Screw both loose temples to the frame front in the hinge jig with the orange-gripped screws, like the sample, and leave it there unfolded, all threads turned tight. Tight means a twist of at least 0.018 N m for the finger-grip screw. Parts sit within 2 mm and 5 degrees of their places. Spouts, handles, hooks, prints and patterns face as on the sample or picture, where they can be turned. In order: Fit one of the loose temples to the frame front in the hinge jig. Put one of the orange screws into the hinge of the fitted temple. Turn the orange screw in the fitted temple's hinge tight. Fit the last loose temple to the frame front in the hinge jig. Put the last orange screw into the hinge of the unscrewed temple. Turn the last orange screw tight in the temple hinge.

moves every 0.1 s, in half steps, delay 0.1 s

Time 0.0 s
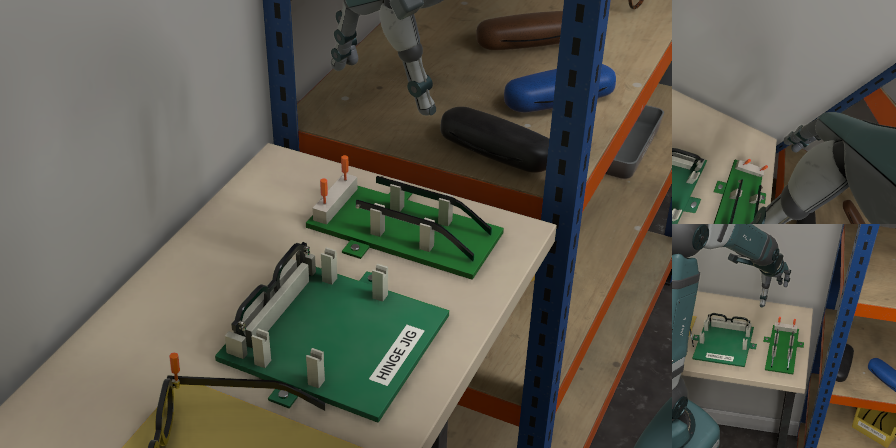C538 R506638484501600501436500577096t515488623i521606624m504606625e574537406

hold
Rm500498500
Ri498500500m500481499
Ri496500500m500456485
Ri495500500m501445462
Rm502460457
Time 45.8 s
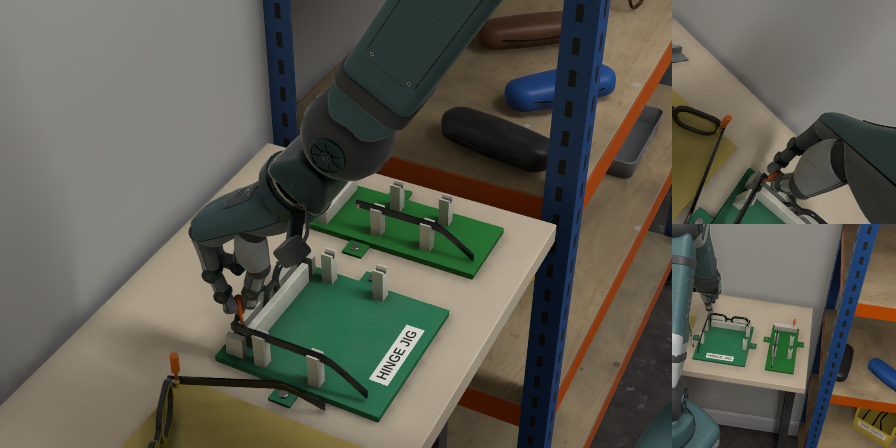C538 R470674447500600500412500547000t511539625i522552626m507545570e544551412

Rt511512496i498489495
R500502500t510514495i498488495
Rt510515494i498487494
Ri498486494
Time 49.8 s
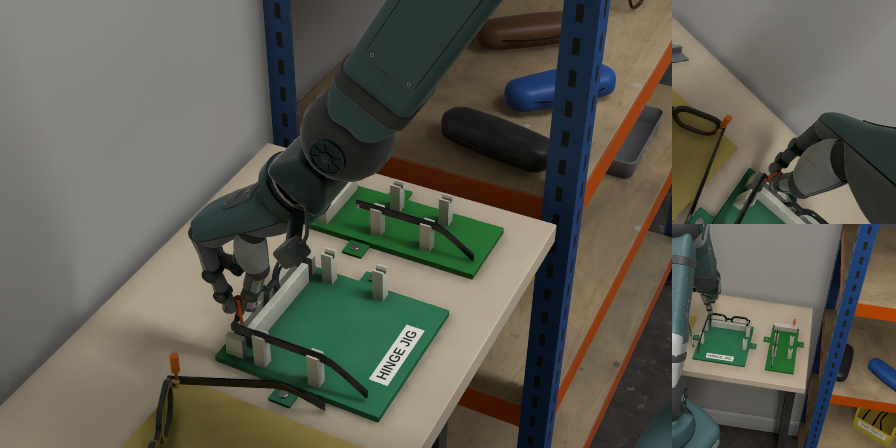C538 R470674447500600500412500547000t513538625i521553626m507545570e544551412

Rt508515494i498487494
Rt508516494i499486494
Rt507517494
Rt506518493i501485494
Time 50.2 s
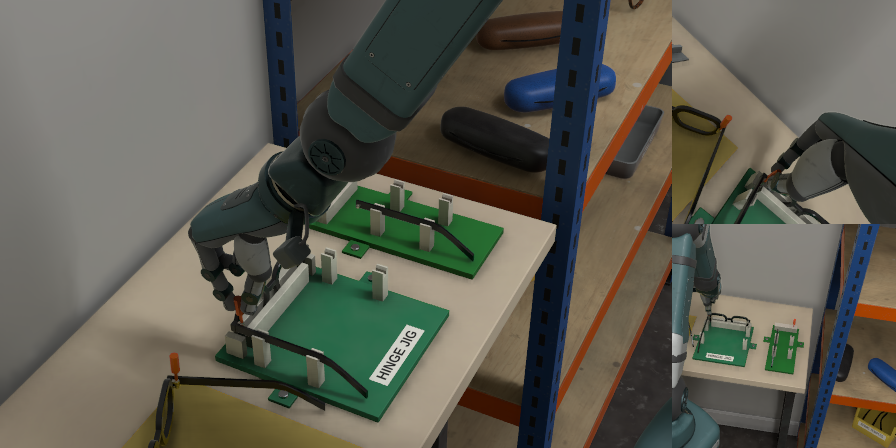C538 R470674448500600500412500547000t515537625i518554626m507545570e544551412

hold
Rt501500499i499501500
Rt501497499i499504500
Rt501496500i499505500
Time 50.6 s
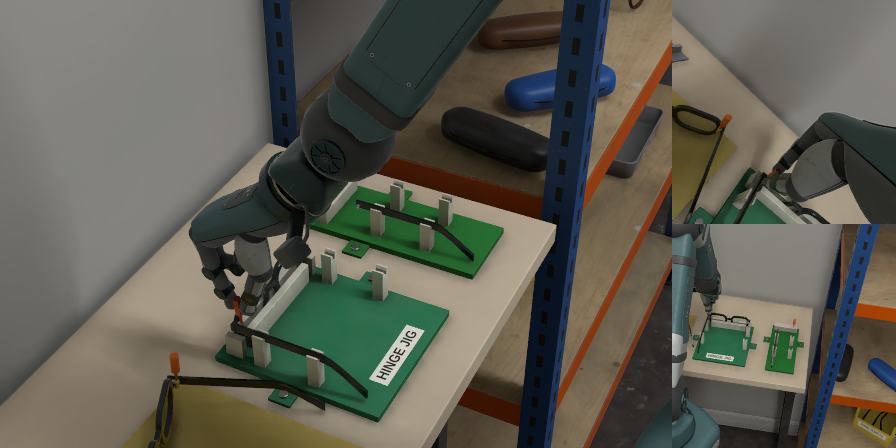C538 R471674448500600500412500547000t516536625i516556626m507545570e544551412

Rt499498500i501504500
Rt495500500i505502500
Rt491502500i508498500
Rt491504500i508496500
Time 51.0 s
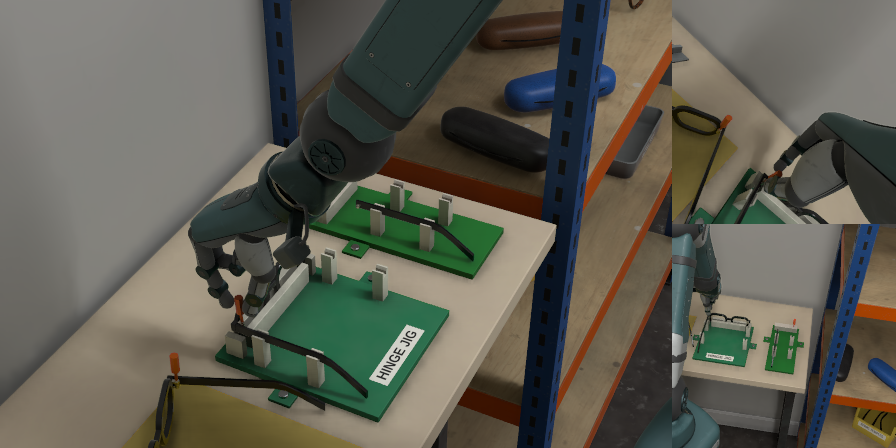C538 R470674447500600500412500547003t514534625i519559626m507545570e544551412

Rt496506499i504494499
Rt504510499i499491498
Rt510514497i496486496
Rt511514496i496486495
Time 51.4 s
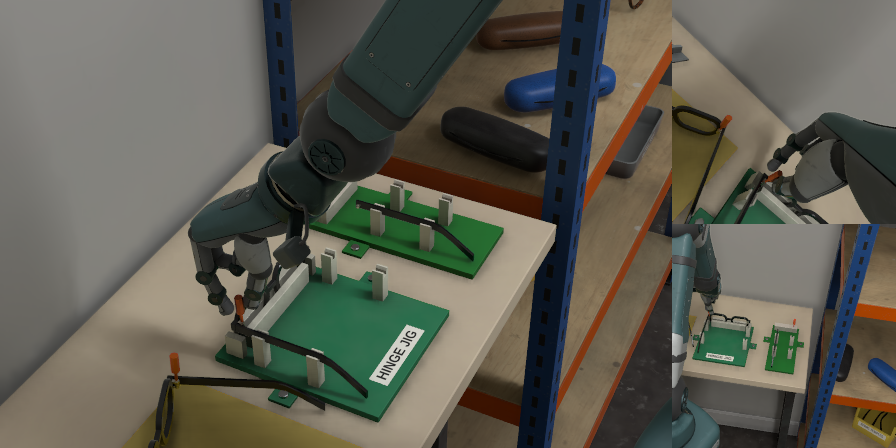C538 R470674447500600500412500547000t509540624i524552625m507545570e544551412

Rt512509498i496490497
Rt512510497i496490496
Rt511511496i496489495
Rt510513495
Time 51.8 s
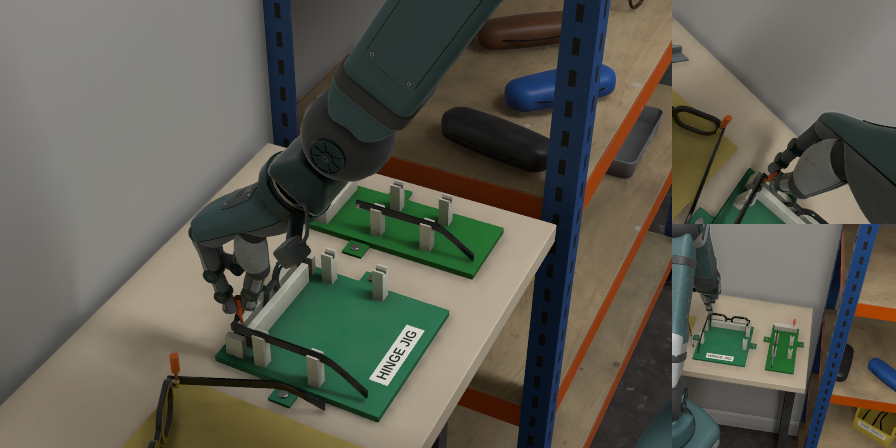C538 R470674447500600500412500547000t512538625i521553626m507545570e544551412

Rt509516494i499487494
Ri500486494
Rt507517493i501485494
Rt506518493
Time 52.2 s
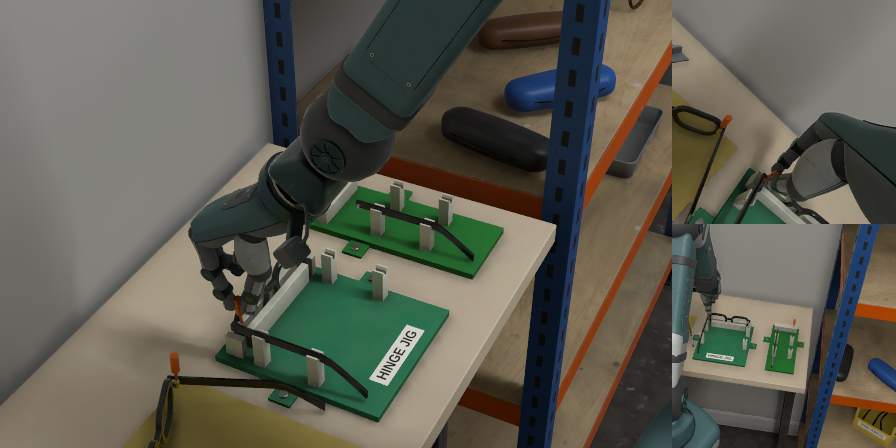C538 R471674448500600500412500547000t516537625i517554626m507545570e544551412

hold
Rt500498500i499502500
Rt501496500i499505500
Rt500496500
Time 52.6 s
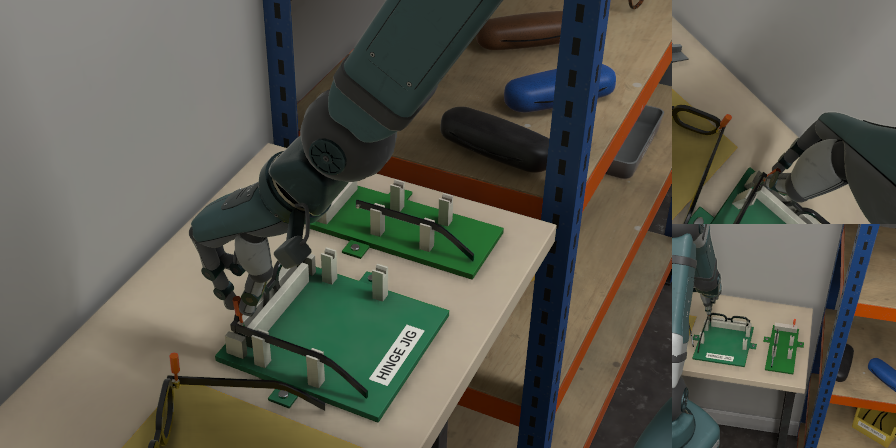C538 R471674448500600500412500547000t517536625i516556626m507545570e544551412

Rt496498500i503503500
Rt492501500i507500500
Rt491504500i509497500
Rt494505499i506495499
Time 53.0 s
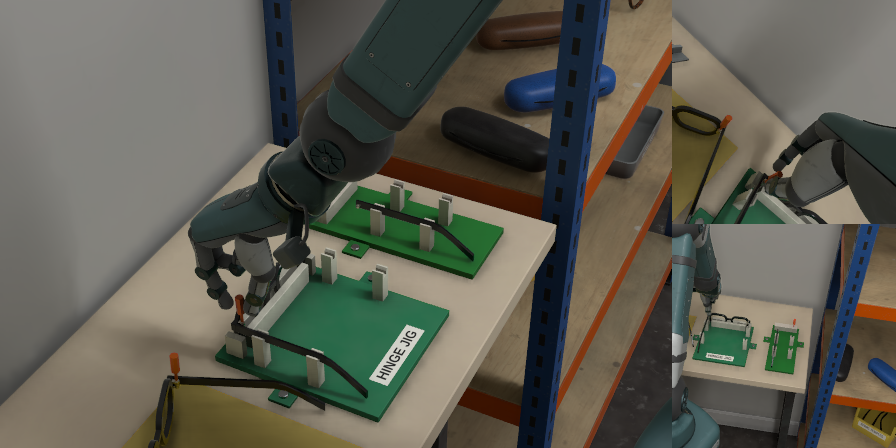C538 R470674447500600500412500547003t511534625i521559626m507545570e544551412

Rt501508499i501492499
Rt508512498i496488497
Rt511515496i495485495
Rt512510498i496490497
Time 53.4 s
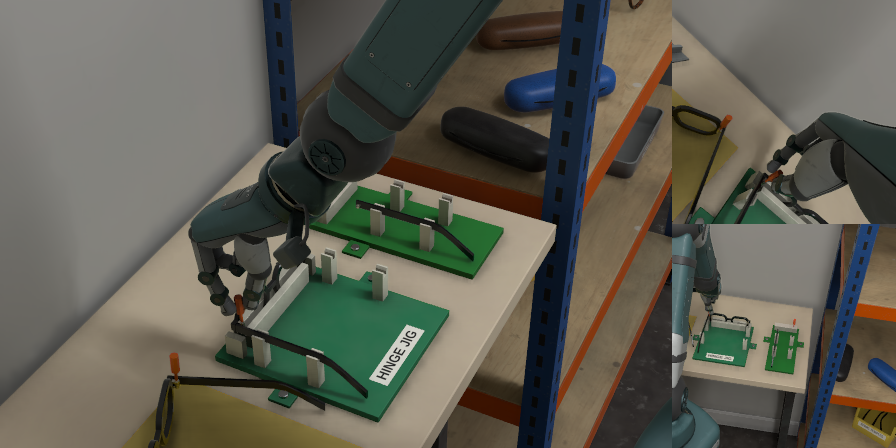C538 R471674447500600500412500547000t510540625i523552626m507545570e544551412

Rt512510497i497491496
Rt511511496i497490495
Rt510513495i498488494
Rt509515494
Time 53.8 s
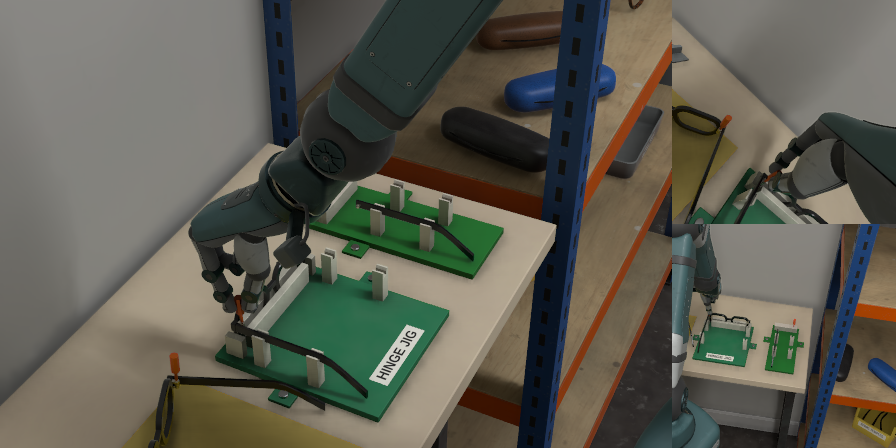C538 R470674447500600500412500547000t513538625i520554626m507545570e544551412

Rt508516494i500486495
Rt507517494
Ri500484494
Rt506517494
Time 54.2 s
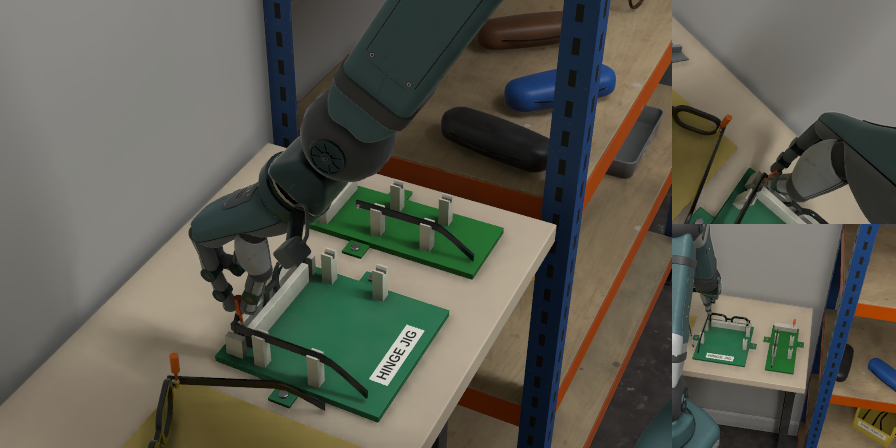C538 R471674448500600500412500547000t515538625i519554626m507545570e544551412

Rt503500500i498502500
Rt503497500i499505500
Rt502497499
Rt499498499i502503499
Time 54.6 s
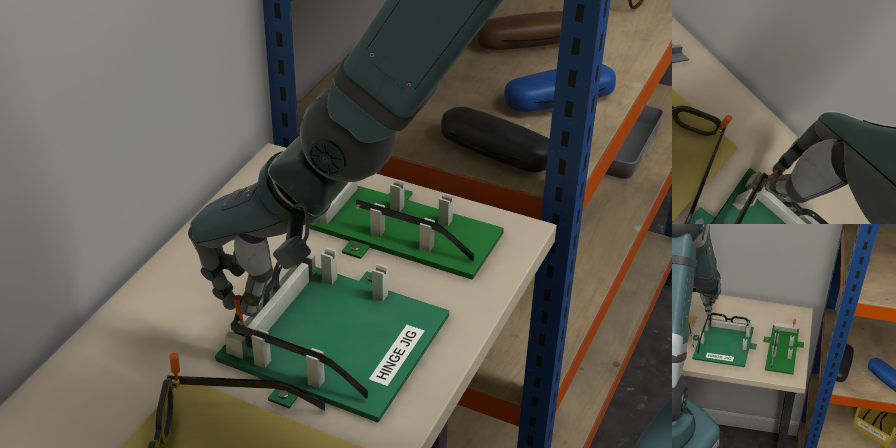C538 R470674447500600500412500547001t517535625i516557626m507545570e544551412

Rt494500500i506501500
Rt491503500i508498500
Rt491504500i507497500
Rt497506499i502494499
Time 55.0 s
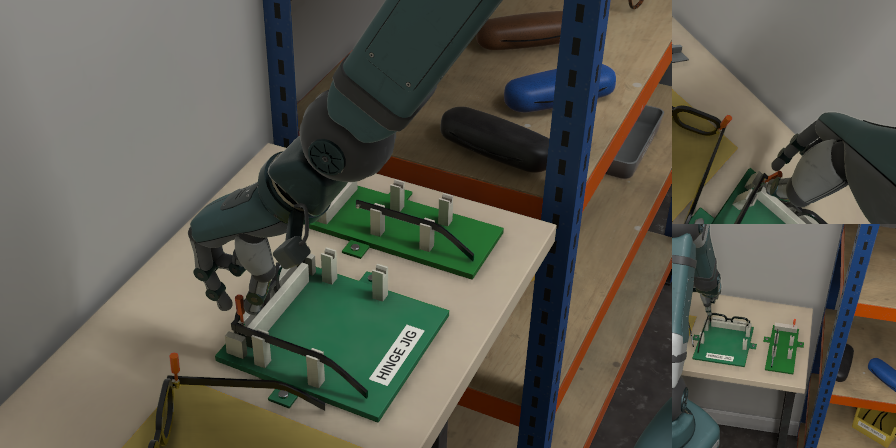C538 R470674447500600500412500547001t510535625i523558626m507545570e544551412

Rt505511498i498490497
Rt511514497i496485496
Rt513510498i496490497
Rt512510498
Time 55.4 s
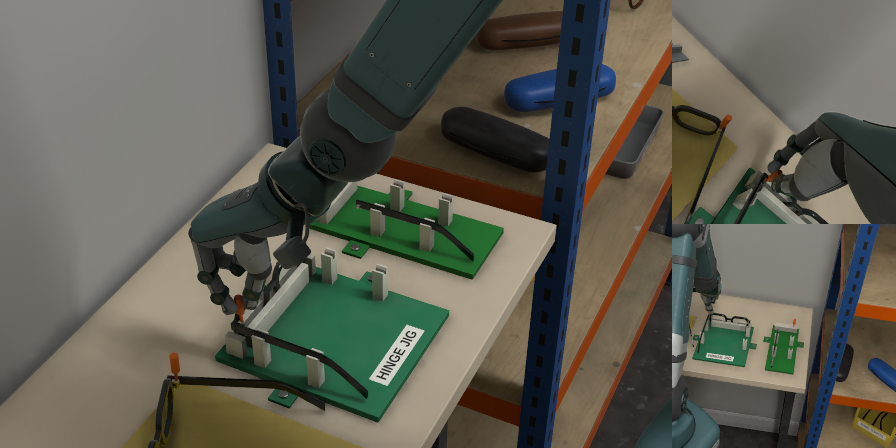C538 R471674448500600500412500547000t510540624i523552626m507545570e544551412

Rt511511497i497490496
Rt509513495
R500502500t509515495i499488495
Rt509515494i499486494
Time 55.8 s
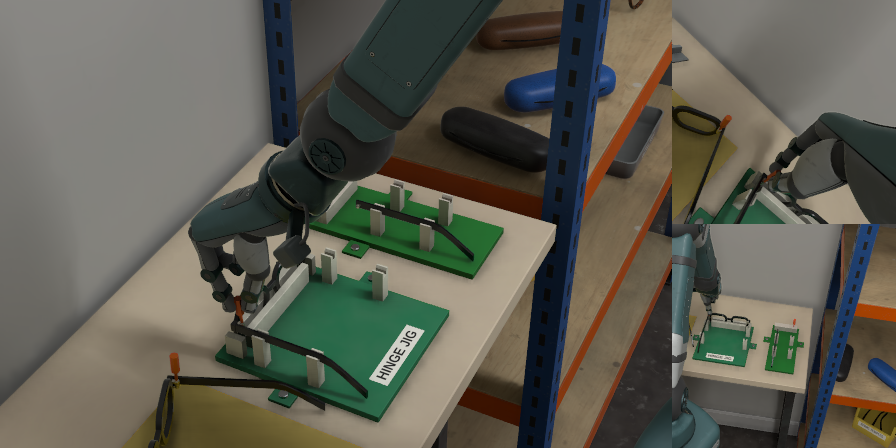C538 R470674448500600500412500547000t513538625i521554626m507545570e544551412

Rt508516494
Ri499485494
Rt508517494
Rt504500500i496502500
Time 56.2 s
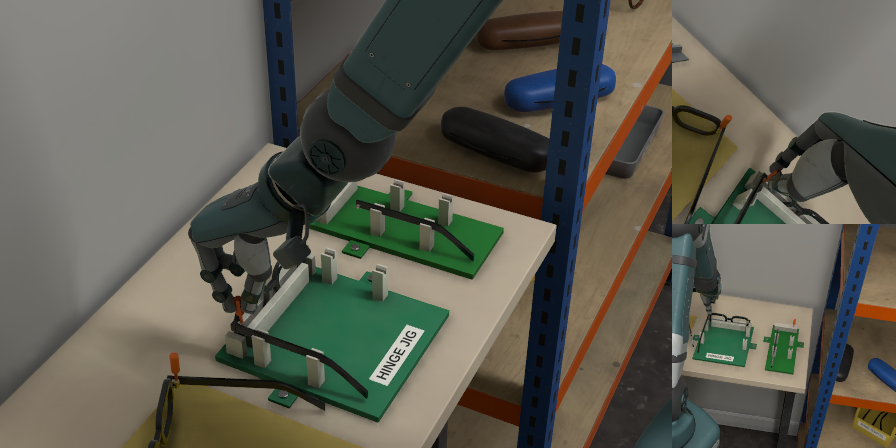C538 R470674447500600500412500547000t513538625i520554626m507545570e544551412

Rt504497500i496504500
Rt505496500i497505500
Rt502497499i500504499
R500498500t496499500i504502500
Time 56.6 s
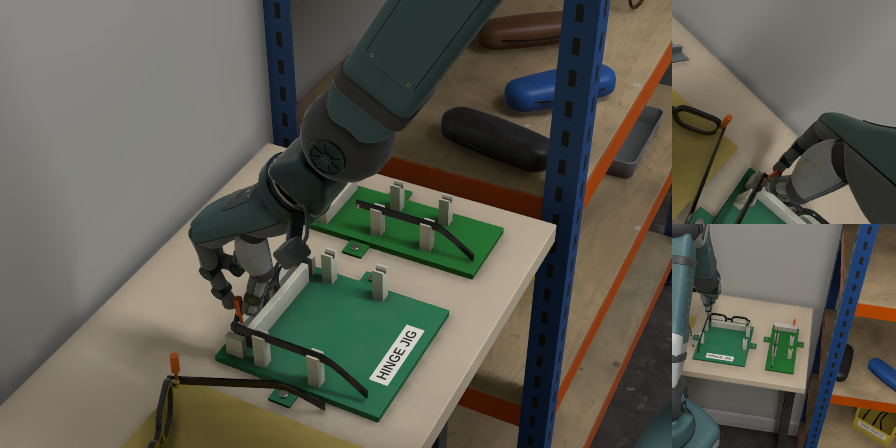C538 R470674447500600500412500547002t517534625i516558626m507545570e544551412

Rt492502500i508499500
Rt491504500i509497500
Rt495505499i505495499
Rt502509499i499492498
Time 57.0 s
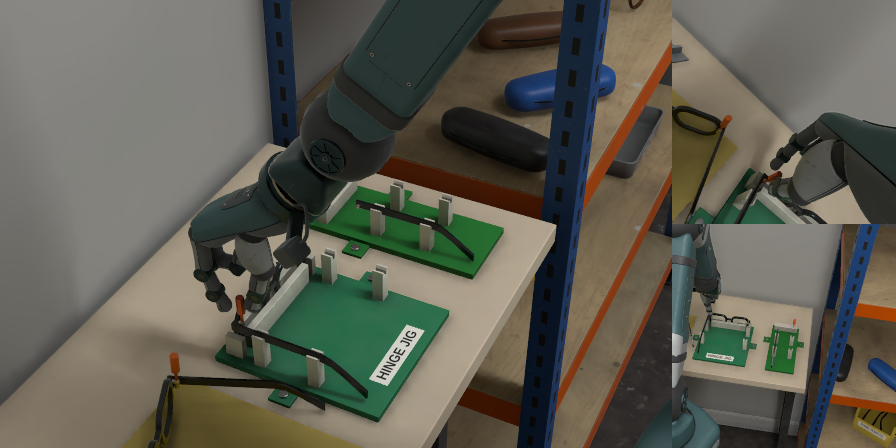C538 R470674447500600500412500547001t509535625i524558626m507545570e544551412

Rt508513497i495487496
Rt511515497i495485496
Rt513510498i497491497
Rt513510497
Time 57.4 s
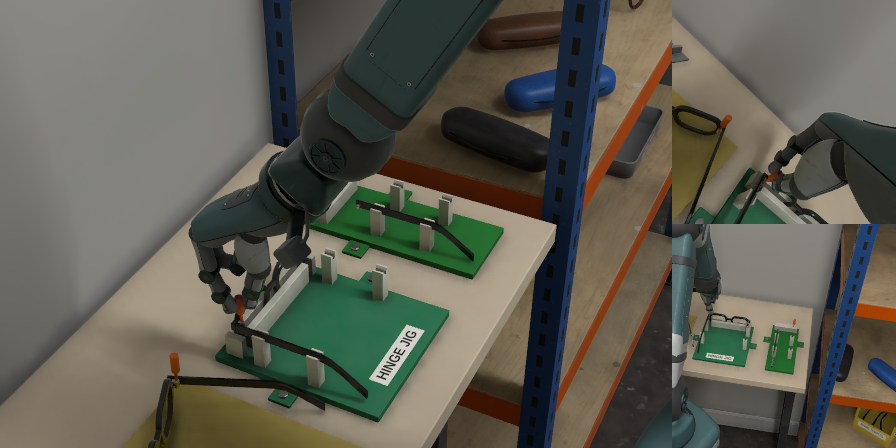C538 R470674447500600500412500547000t509541624i521552626m507545570e544551412

Rt512511496i498491496
Rt511512495i498489495
Rt510513495i498487495
Rt510515494
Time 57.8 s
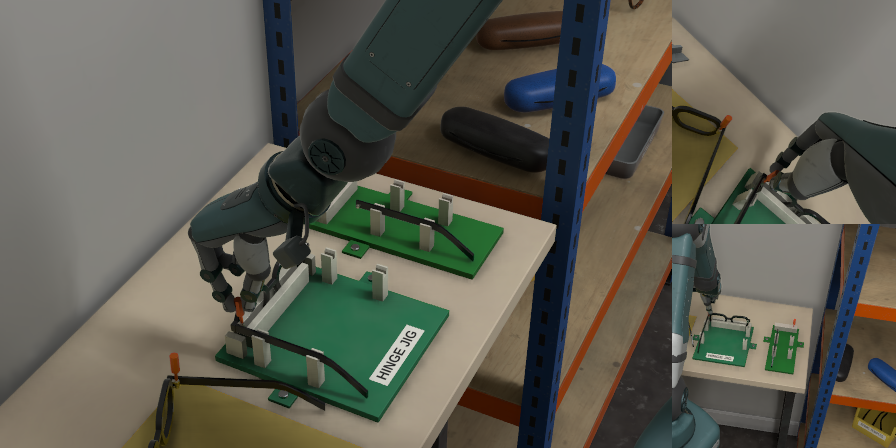C538 R470674447500600500412500547000t512539624i519553626m507545570e544551412

Ri500486494
Rt507514495
hold
Rt501508497i501491497
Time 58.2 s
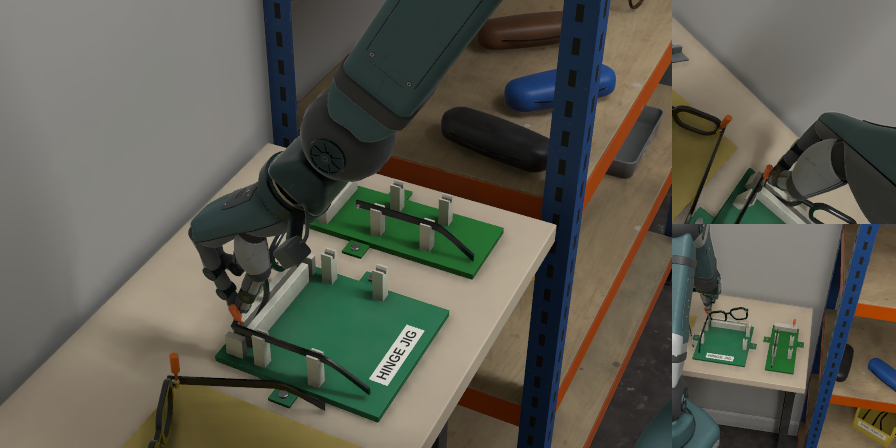C538 R470674447500600500412500547000t516543623i517551625m507545570e544551412

Rt501499499i500501499
Rt502491501i499507501
Ri499508501
Ri499506501
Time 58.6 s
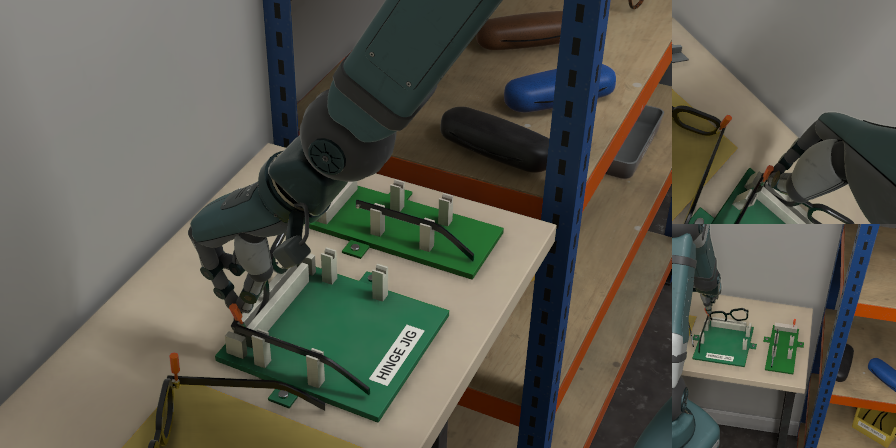C538 R470674447500600500412500547000t517537624i516556625m507545570e544551412

Rt500497500
hold
Rt500501500
Rt499500500m500500502
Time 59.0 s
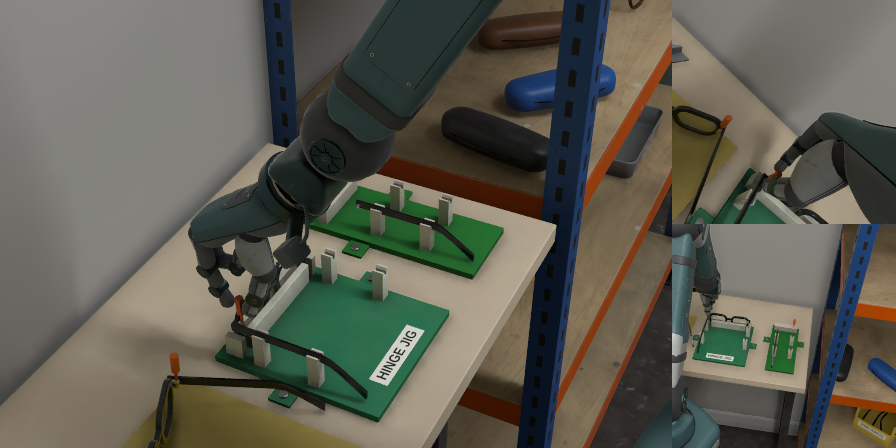C538 R470674447500600500412500547004t517534624i515560626m507545571e544551412

Rt498500500
Rm499500502
R500498500t499495500i500505499m499500502
R500492500500502500500
R501486503497504501500
R503478503494508499500m500499501
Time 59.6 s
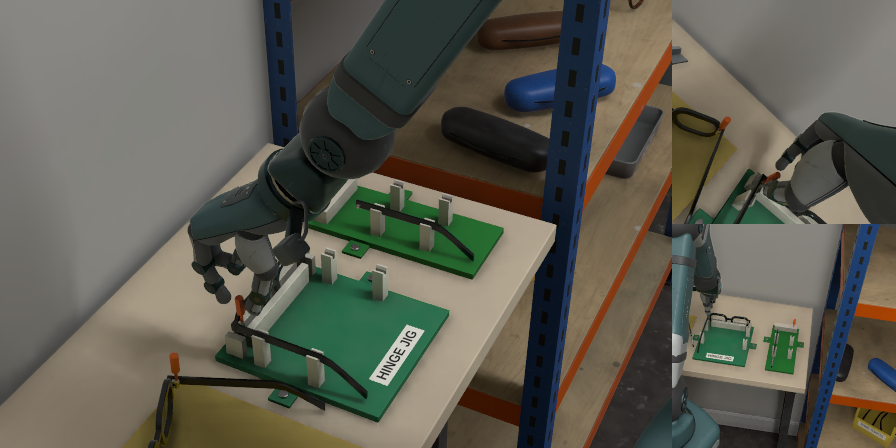C538 R470673447500600500412500548009t515529624i516563625m506545573e544550412

R507474508492512499500
R512476517489518499500
R520484524485524500500
R527490532483530499500
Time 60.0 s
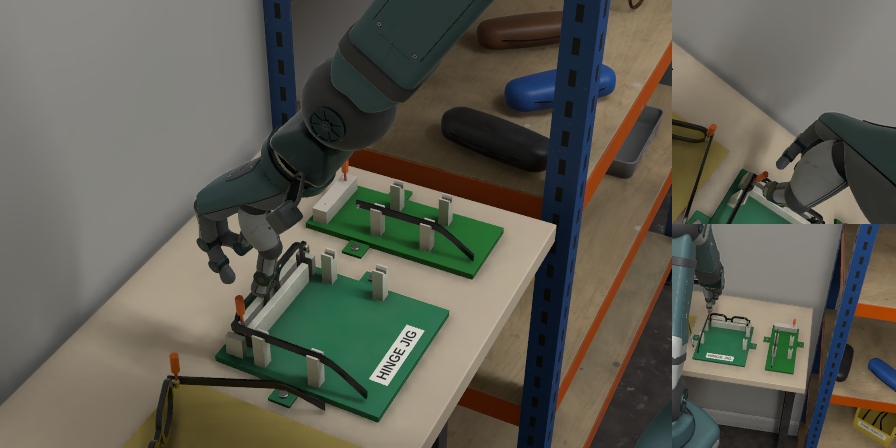C538 R473668450500600491419505559010t515529624i516564625m506544574e548548412

R532496536483534499500
R533500539483534499500
R533500539483536499500
R535500538483536499500
